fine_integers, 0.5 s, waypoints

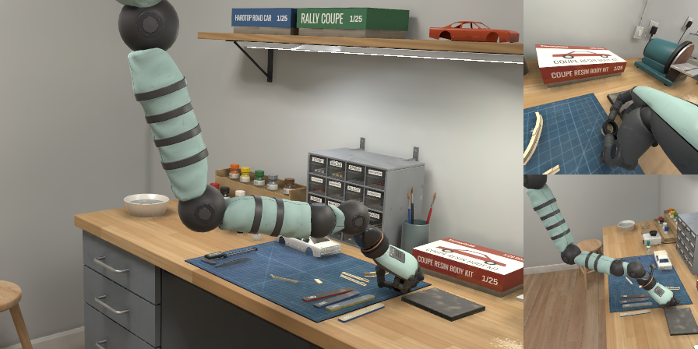R 525 -231 9, 29 24 -92, 64 -77 0, 12, tips 15 27 108, 22 63 109, 5 45 63, -12 43 55, -28 40 51. Base. Camera -735 -1189 581, 64 74 -20, 76 -65 3
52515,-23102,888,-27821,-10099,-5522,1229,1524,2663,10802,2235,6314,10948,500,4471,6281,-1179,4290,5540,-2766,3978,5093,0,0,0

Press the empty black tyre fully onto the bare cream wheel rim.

52629,-23098,740,-29206,-10625,-1417,0,1580,3295,10591,2144,5562,10612,500,4473,6273,-1157,4208,5599,-2745,3986,5086,2,-2,0
